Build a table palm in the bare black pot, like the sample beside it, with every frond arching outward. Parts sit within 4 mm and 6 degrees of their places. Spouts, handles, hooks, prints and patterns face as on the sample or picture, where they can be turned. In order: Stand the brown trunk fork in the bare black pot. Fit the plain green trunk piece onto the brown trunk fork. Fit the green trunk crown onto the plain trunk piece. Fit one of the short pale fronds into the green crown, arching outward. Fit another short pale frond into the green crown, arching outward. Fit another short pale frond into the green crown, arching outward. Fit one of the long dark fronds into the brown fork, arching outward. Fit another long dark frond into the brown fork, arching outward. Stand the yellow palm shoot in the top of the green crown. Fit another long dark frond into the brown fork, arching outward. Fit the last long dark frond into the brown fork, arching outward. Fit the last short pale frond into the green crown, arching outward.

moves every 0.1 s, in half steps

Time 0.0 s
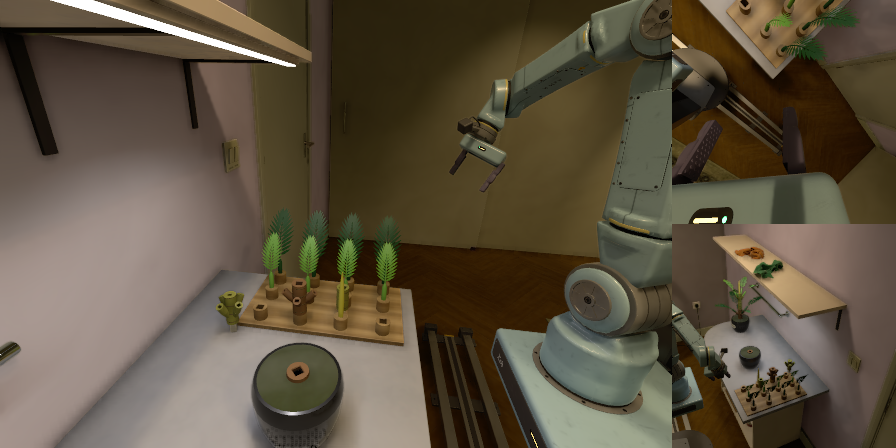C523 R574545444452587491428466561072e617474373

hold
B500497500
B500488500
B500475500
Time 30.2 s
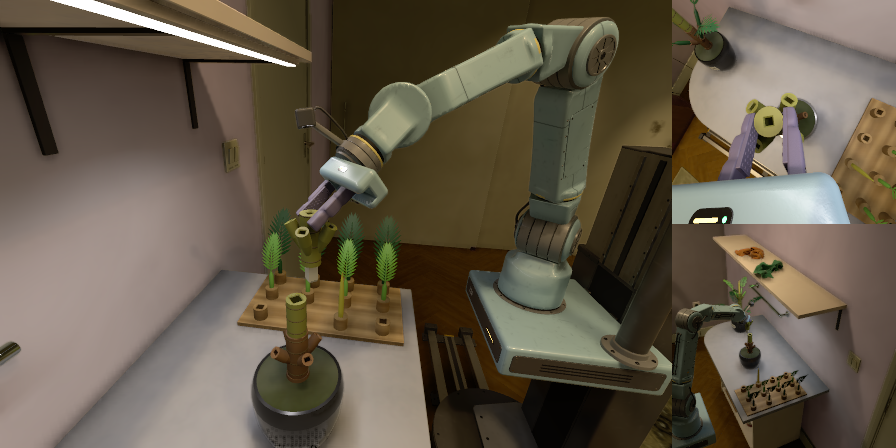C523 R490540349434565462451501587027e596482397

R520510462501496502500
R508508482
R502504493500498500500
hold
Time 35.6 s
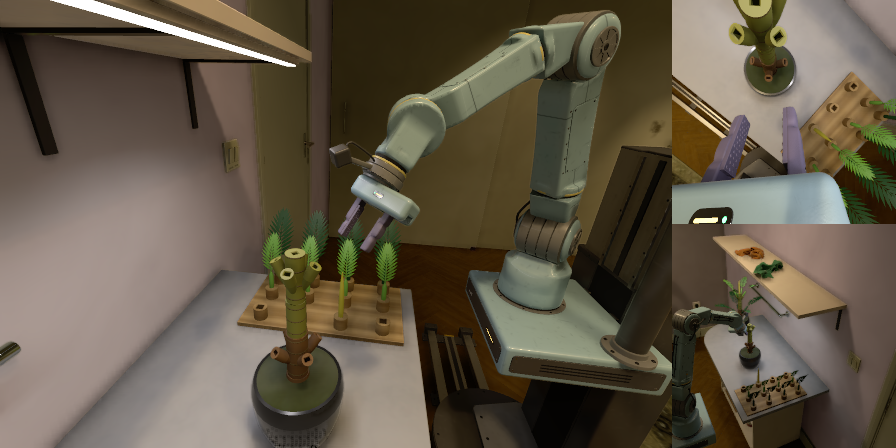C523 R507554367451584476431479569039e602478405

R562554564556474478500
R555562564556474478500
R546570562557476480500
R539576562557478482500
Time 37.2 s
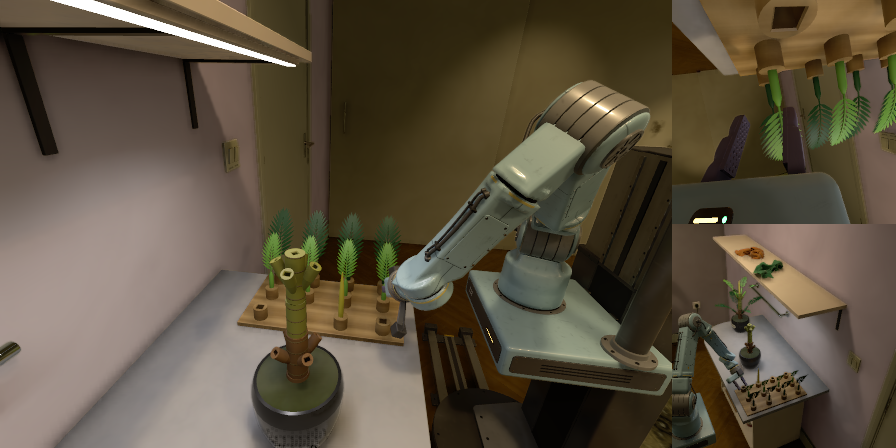C523 R533608413483561578402499480039e584509361

R500500500
hold
hold
hold
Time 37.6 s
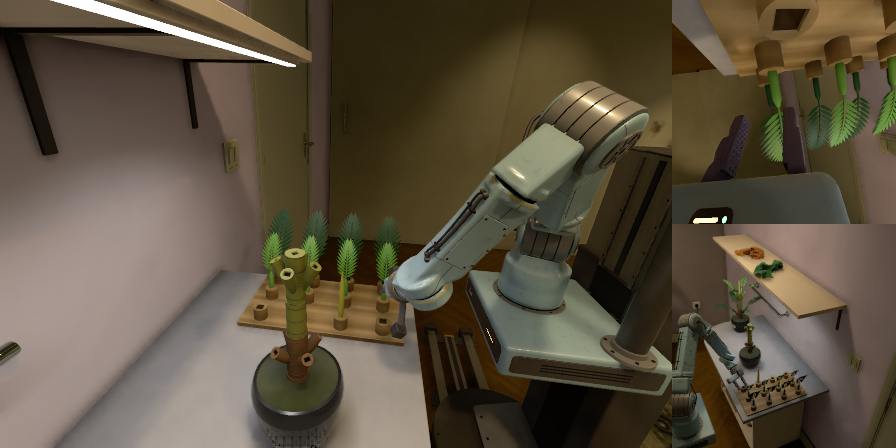C523 R533608413483561577402499480039e584509362

R498508511500502500484
R496516523
R493522533500502500500
R494526534500502500500
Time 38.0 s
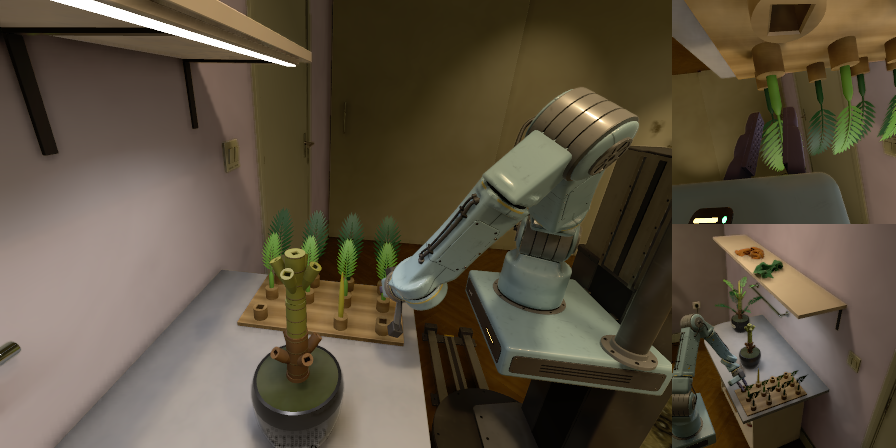C523 R532611417484561578402499481023e581511361

R496524529
R499518524
R500512517e484508504
R501510513e487504505
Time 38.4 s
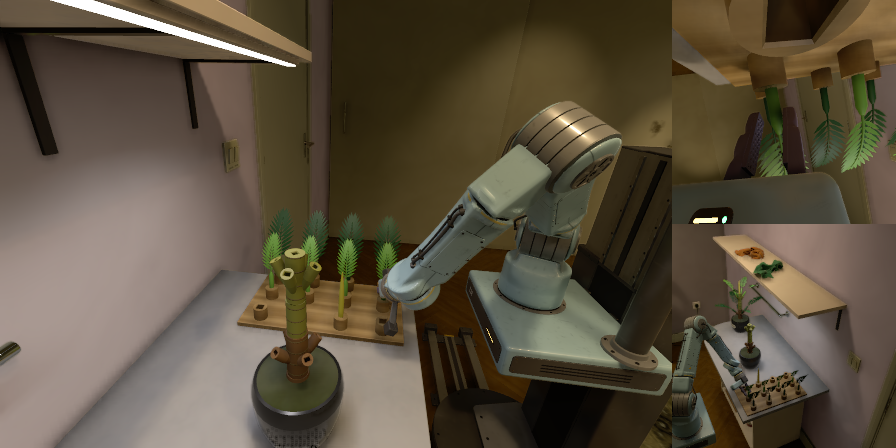C523 R532616422485561578402499481023e577515361

Re494502502
R503502501
hold
R500500500
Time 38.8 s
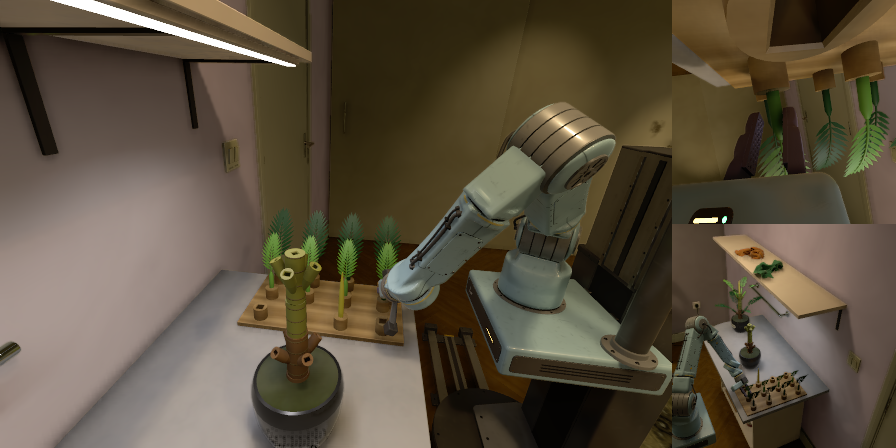C523 R532616423485561578402499482023e576515361

hold
hold
hold
R499500498
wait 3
R500500500500500500477
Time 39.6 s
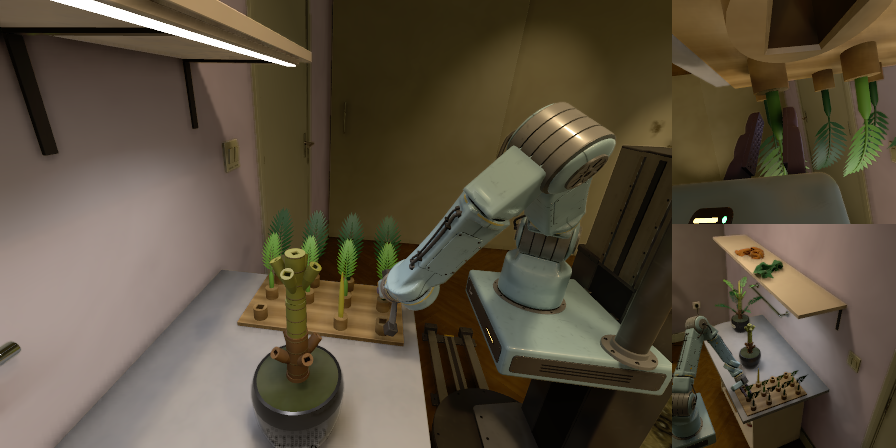C523 R532616423485561578402499481023e576515361

hold
hold
hold
hold
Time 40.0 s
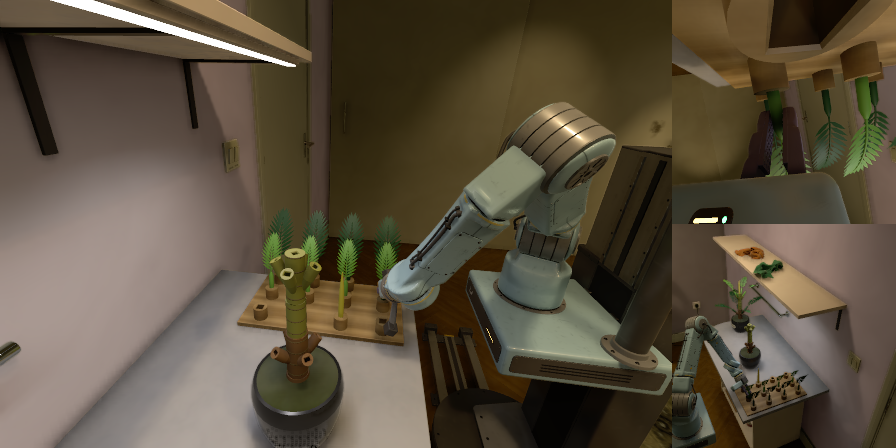C523 R532616423485561578402499482011e576515361

hold
R498492501
R498478501
R498462501
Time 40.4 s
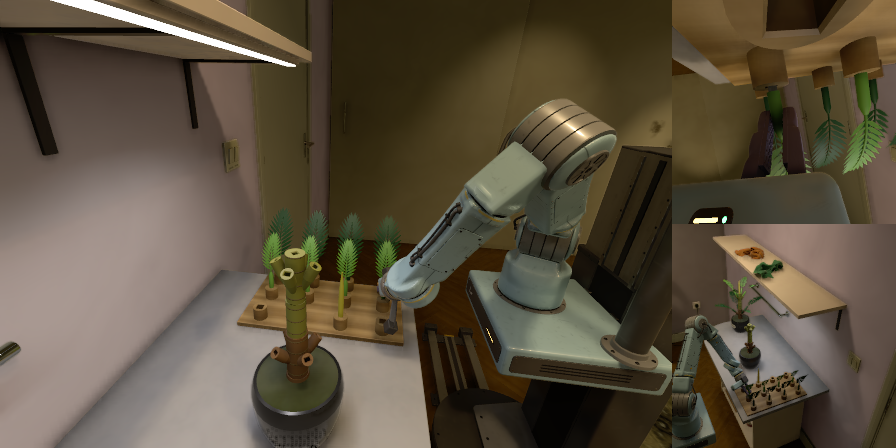C523 R532614423485561578402499482011e577513362

R499450498
R491442482497494497500
R479436457491486493500
R469436437490478491500
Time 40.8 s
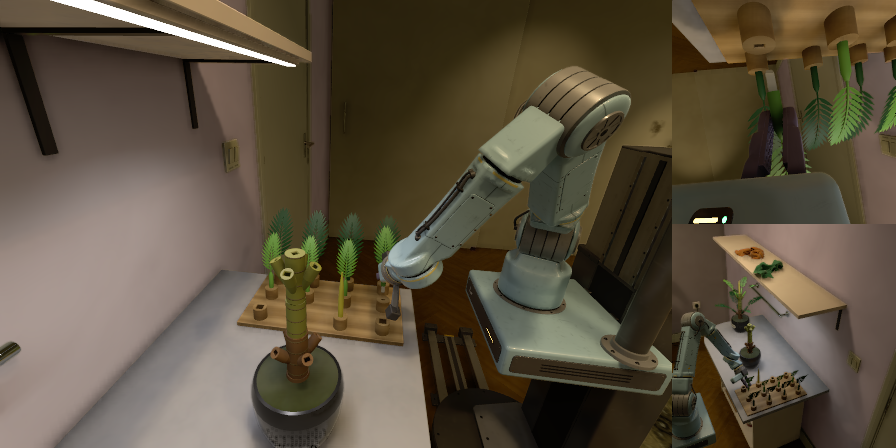C523 R530602419483564575403501477011e583502370

R464434424487474490500
R462436420487474490500
R461434423487474490500
R460434421487474490500
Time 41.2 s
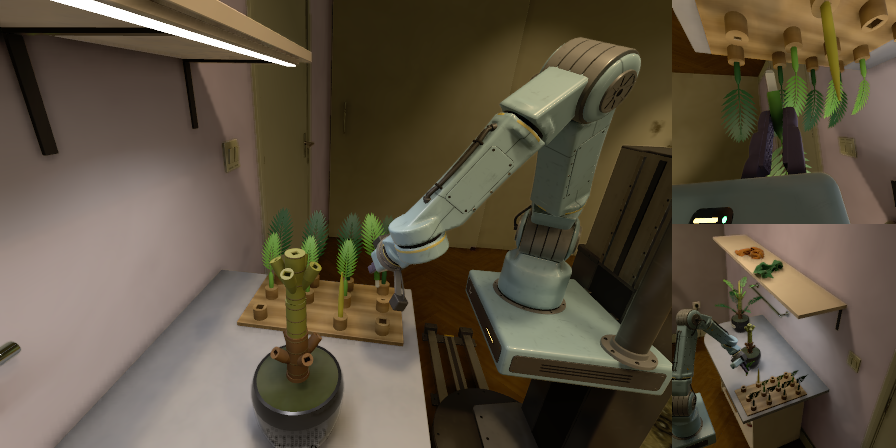C523 R522588402474572564409505458011e591492379

R463432422487472490500
R463432422488472492500
R464432424486472492500
R464434424488470492500
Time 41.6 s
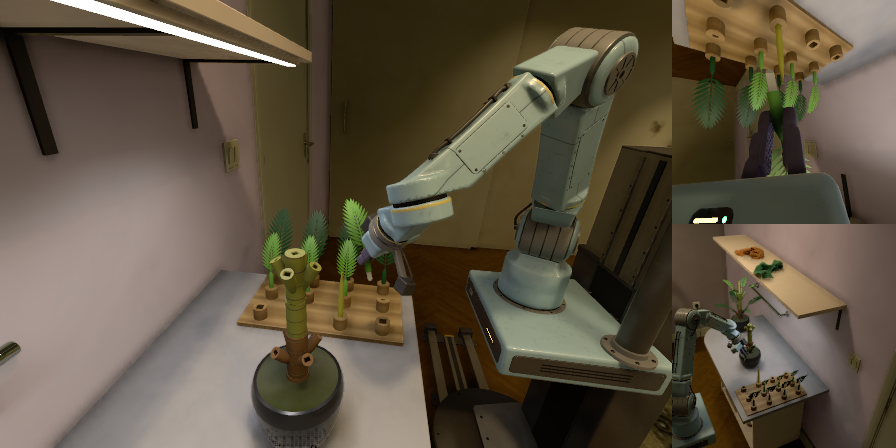C523 R514573385468580551420506440011e593488385

R464432424489470494500
R465430421489470494500
R464428424490470495500
R465428426488468496500
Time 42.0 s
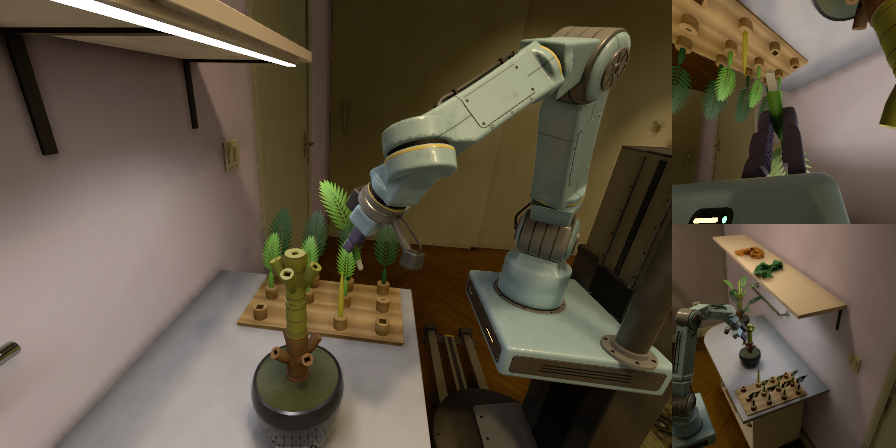C523 R506558368462585536436504423011e593487387

R464428424488468496500
R461432423488466496500
R454440421489464498500
R443450421487458501500
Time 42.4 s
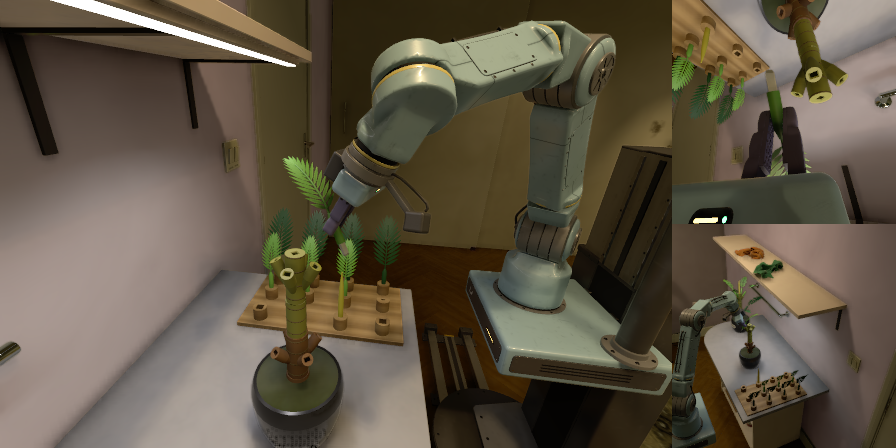C523 R497543351458589518458498409011e587490386

R434462419486452501500
R429474423486452503500
R430486431486454508500
R440492444488460507500
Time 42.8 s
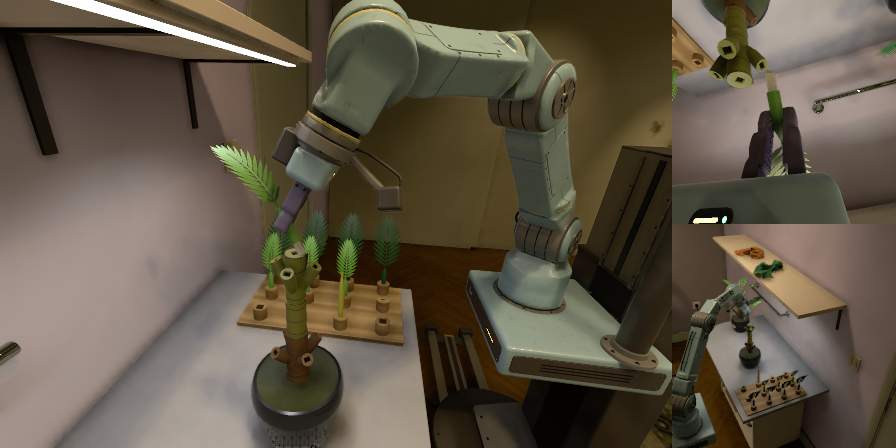C523 R483537334454589494492489401011e573500384

R455496462491472506500
R473500474495482504500
R489500489
R497498499498498501500
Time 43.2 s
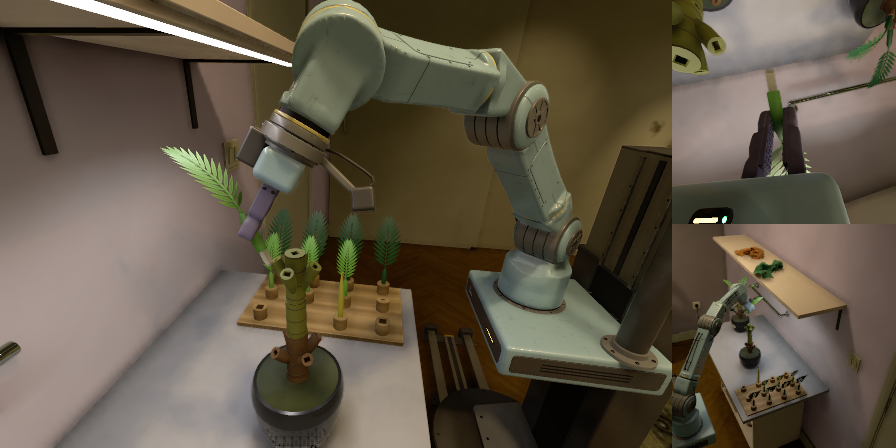C523 R476536329453587483507484401011e567506383

hold
R500502500
R498504507
R495506521
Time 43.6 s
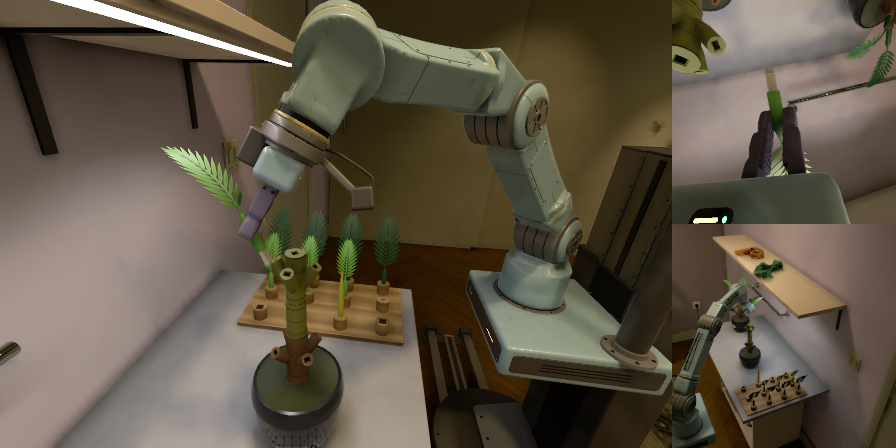C523 R476536329453587483507484402011e567505383

R493512537
R490516551
R488518558500502500500
R487518561
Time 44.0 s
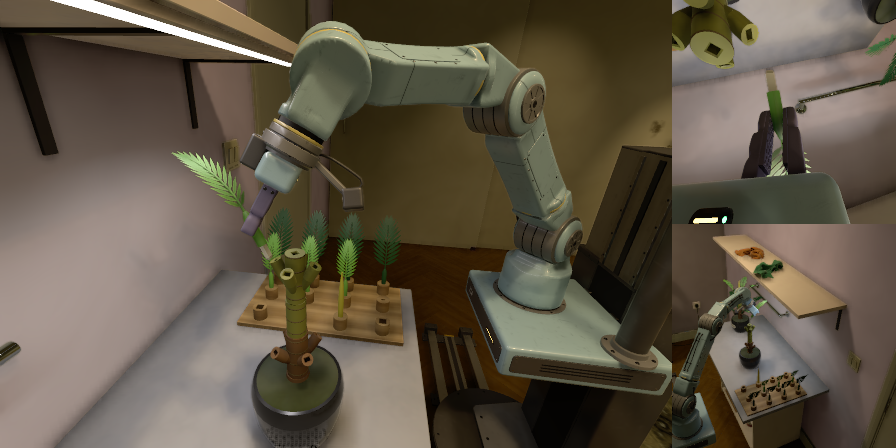C523 R474539339453587483506484402011e568501390

R491518553
R494518541
R501518523
R505516507
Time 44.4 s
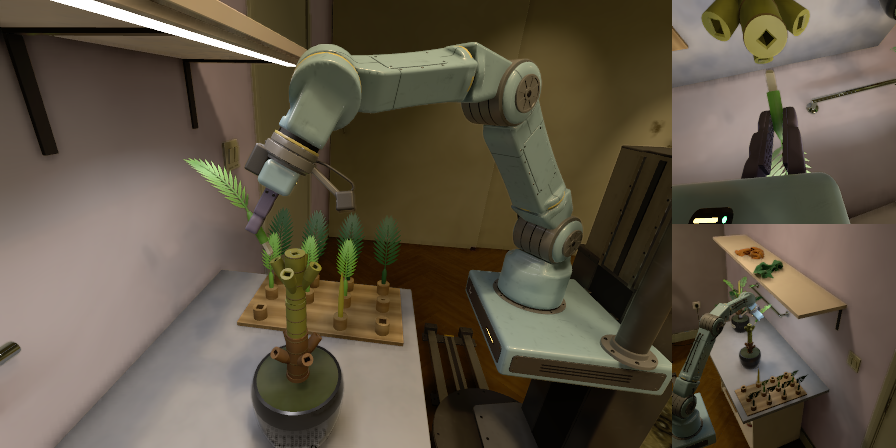C523 R473543348453587483506484402011e569498395

R506514500
R506512498
R506512500
R506512500
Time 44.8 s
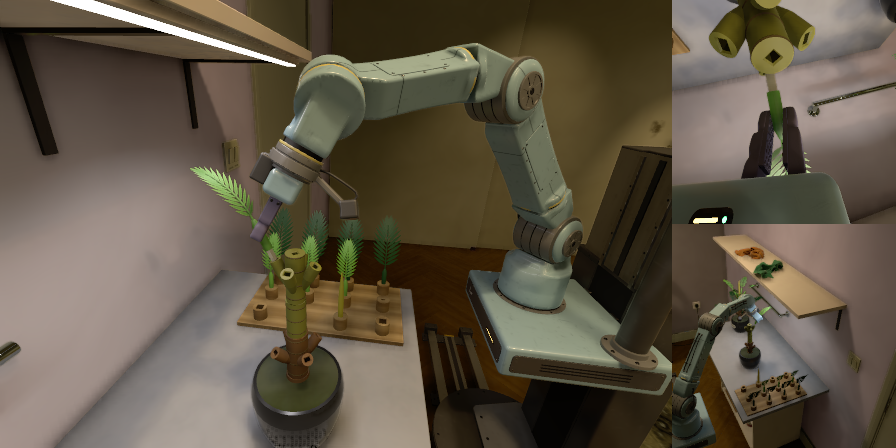C523 R474546348453587483506484402011e570497395

R506510498
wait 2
R500502500
hold
R502506499
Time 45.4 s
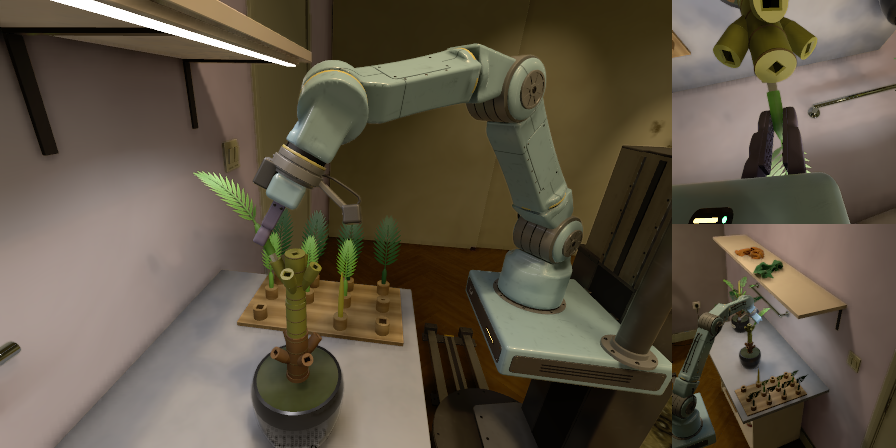C523 R475547348453587483506484401011e570497395

R504510499
R506514498502500499500
R507516497
R506514498
